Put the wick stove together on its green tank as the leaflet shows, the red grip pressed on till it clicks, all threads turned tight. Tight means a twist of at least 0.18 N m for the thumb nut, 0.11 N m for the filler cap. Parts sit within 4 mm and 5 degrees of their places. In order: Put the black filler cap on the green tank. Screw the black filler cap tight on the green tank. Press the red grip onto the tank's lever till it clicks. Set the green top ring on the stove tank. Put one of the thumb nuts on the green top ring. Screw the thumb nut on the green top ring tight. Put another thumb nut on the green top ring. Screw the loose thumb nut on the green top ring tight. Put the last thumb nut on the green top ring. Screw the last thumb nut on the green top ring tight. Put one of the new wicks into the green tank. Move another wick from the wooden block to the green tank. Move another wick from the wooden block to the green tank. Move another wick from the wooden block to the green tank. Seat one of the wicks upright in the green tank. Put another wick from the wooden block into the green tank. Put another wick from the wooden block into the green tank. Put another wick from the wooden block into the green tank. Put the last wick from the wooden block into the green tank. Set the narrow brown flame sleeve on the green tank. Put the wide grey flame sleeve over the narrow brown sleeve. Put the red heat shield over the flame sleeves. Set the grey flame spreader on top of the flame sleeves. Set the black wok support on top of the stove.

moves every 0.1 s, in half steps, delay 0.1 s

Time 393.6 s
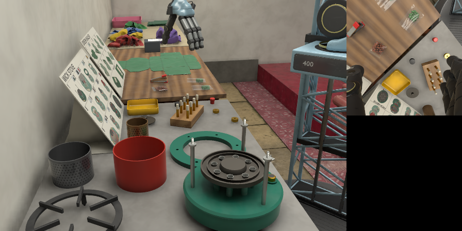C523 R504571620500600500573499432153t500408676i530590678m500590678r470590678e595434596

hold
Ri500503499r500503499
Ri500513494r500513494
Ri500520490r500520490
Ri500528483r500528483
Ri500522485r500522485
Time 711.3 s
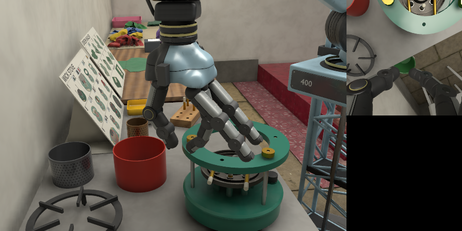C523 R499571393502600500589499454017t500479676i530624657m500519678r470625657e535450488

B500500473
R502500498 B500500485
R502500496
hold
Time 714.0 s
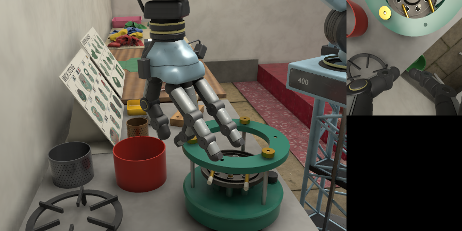C523 R497571398501600500568499427017t500479676i530624657m500519678r470625657e538447492

R521500482500560500500
R521502482500560500500e522482472
R519504483500560500500
R517506485500560500500
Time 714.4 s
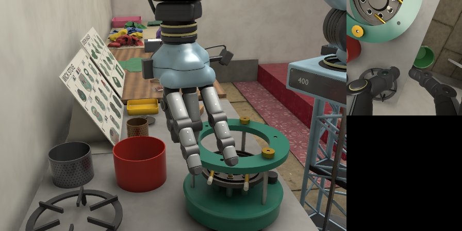C523 R501572394501600500531499405017t500479676i530624657m500519678r470625657e543442485

R517506485504560500500
R517510487508560499500
R515512487512558497500
R513514489514558497500
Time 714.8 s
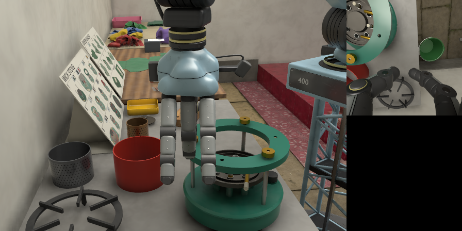C523 R505574391502600503488504401017t500479676i530624657m500519678r470625657e547440477

R513514491516556499500e500510454
R511518493518556501500
R508518495520556502500
R508520495520556502500
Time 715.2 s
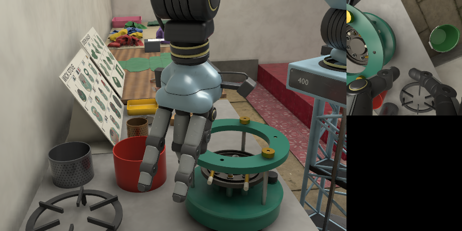C523 R507577390506599514449515415017t500479676i530624657m500519678r470625657e547442467

R506520494522554504500
R504520496524552506500
R504520496526550506500
R504522498527550508500
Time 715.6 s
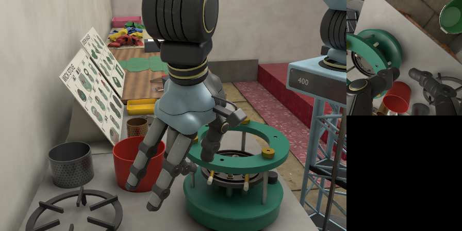C523 R508581390511596526421525444017t500479676i530624657m500519678r470625657e547445455

R502522500529548508500e488536443
R502522500531546510500e488538445
R500522502531544512500
R500522502533542513500
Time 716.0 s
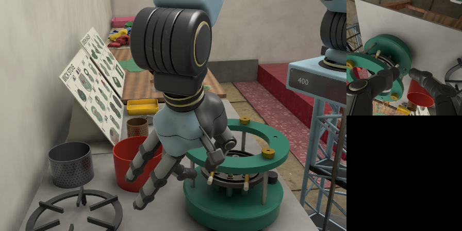C523 R509585390517590541406527480017t500479676i530624657m500519678r470625657e545452444

R502524500533540513500
R500526500535538515500
R500526502537536515500
R500526502537534515500
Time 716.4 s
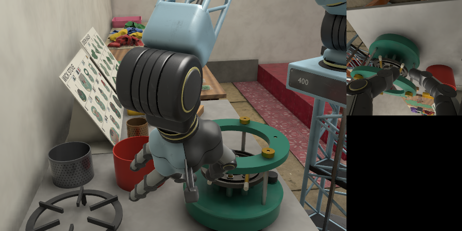C523 R509590391522580556403517514017t500479676i530624657m500519678r470625657e544462431

R500528502535528513500
R502526502533522511500
R502524504530516506500
R502524504526510502500
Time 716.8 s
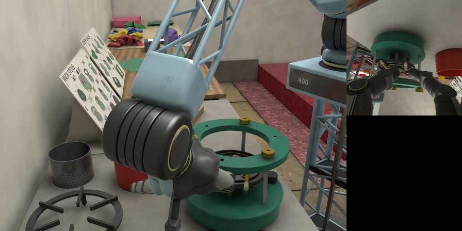C523 R509594391528568567406504534017t500479676i530624657m500519678r470625657e542474419

R501532508531504494500
R503540512535500487500
R505544518537498485500e479602460
R506538525533498485500
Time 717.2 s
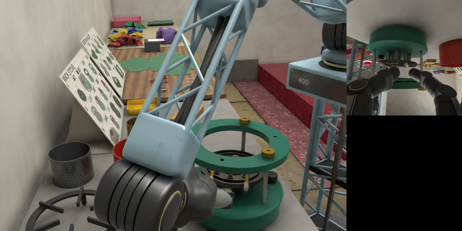C523 R510600393533552579408498539017t500479676i530624657m500519678r470625657e540489410

R508526527525500488500
R508518527517500491500
R508510527508500497500
R506508525504500498500
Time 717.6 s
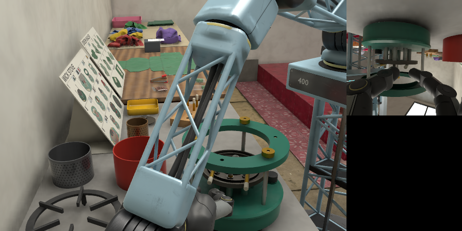C523 R512606399536533587408499538017t500479676i530624657m500519678r470625657e537503406

R503504514
hold
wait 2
R500500502
R504500506
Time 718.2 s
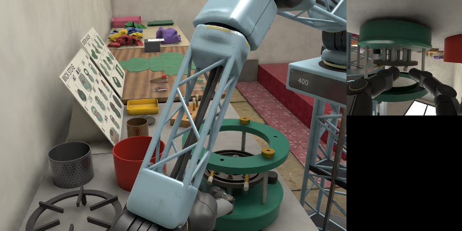C523 R512607401536532588408499538017t500479676i530624657m500519678r470625657e537502406

R505500510
R505500512
R503500512
R503500512500498500500
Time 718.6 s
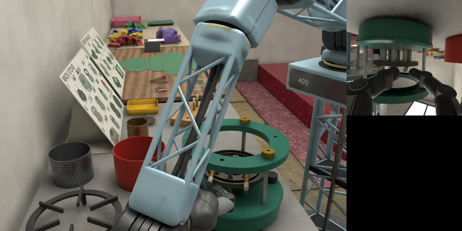C523 R513607403536532588408499538017t500479676i530624657m500519678r470625657e537501407

R505500510
R505500510
R503500510500500498500
R503500512
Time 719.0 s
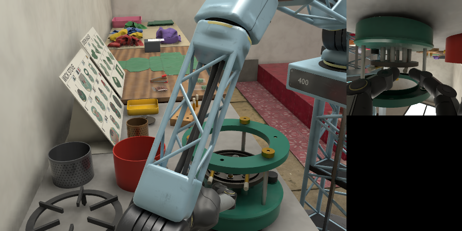C523 R514607405535532588407499538017t500479676i530624657m500519678r470625657e537499407

R503500512
R503500512
R503500512
R503500510
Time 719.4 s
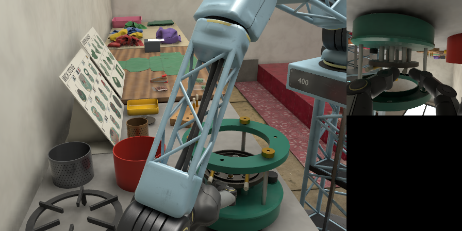C523 R515607408536531588407500538017t500479676i530624657m500519678r470625657e537498408

R503500510
R503500510
R503500508
hold
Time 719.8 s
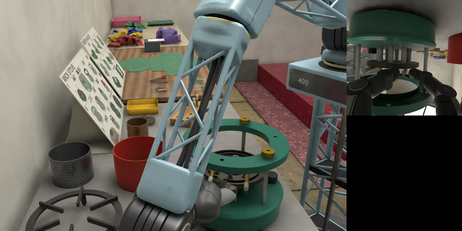C523 R515607410536531588407500538017t500479676i530624657m500519678r470625657e537497409

hold
hold
Rt500503500m500496500
Rt500504500m500495500
Rt500504500m500495500
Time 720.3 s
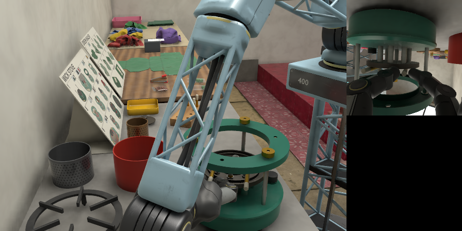C523 R515607410536531588407500538014t500480676i530624657m500517678r470625657e537497409

Rt500504500m500496500
Rt500502499m500495498r500499501
Rt500505498i500497503m500490496r500494505
Rt500508496i500493506m500485493r500493506
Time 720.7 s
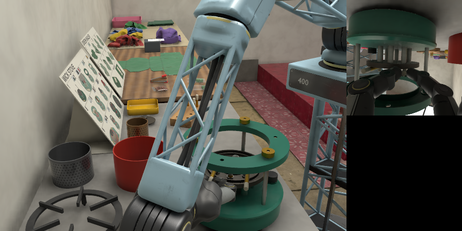C523 R515607410536531588407500538007t500483675i530624657m500513678r470624657e537497409

Rt500508497i500492506m500487494r500492506
Rt500508497i500492506m500487494r500492506
Ri500492506m500487495r500492506
Ri500492505r500492505
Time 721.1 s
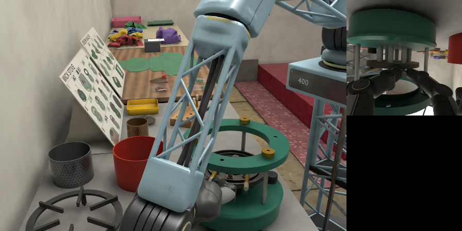C523 R515607410536531588407500538005t500484675i530615665m500512677r470615665e537497409

Ri500492505r500492505
R500498502i500492505r500492505
R500496502i500492505r500492505
R500494500i500492505r500492505
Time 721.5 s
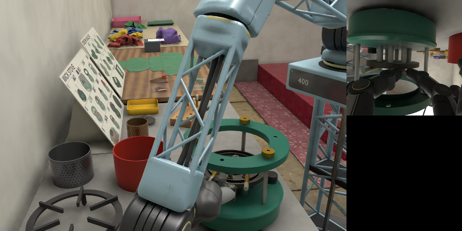C523 R515607411536531588407500538005t500484675i530606671m500512678r470605671e537497409

R500494500i500494503r500493504
R500494500
hold
Ri500497501
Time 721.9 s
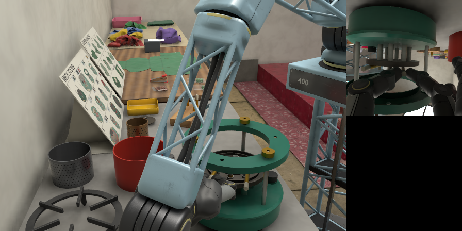C523 R515606411536531588407500538005t500484675i530598675m500512678r470597676e537496409

hold
hold
R495500490
R490498479
R488496471498500502500
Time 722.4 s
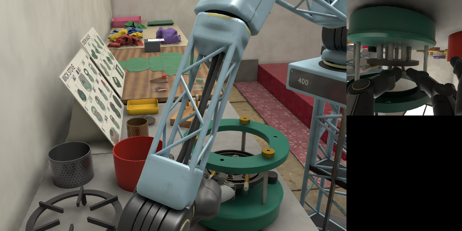C523 R515606410536531588407500538005t500484675i530595676m500512678r470597676e537496409

R486494469494500502500
R485486467486502505500
R481476462473502508500e498458524
R479466460461504511500
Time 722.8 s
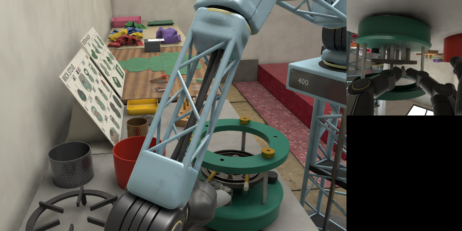C523 R512604402536538585408500538005t500484675i530595676m500512678r470597676e538497408

R477460462455504515500
R478458468449502512500
R484458473447498510500
R485456481447496508500
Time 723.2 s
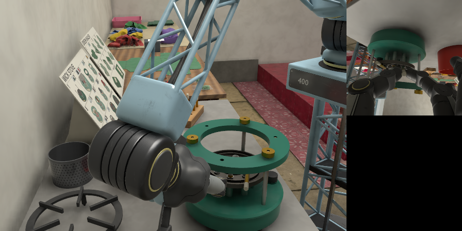C523 R507597394532566568408506538005t500484675i530595676m500512678r470597676e539480418

R489456485447494506500
R494450494448490504500
R498444502448486504500
R503440512447484506500e533402613
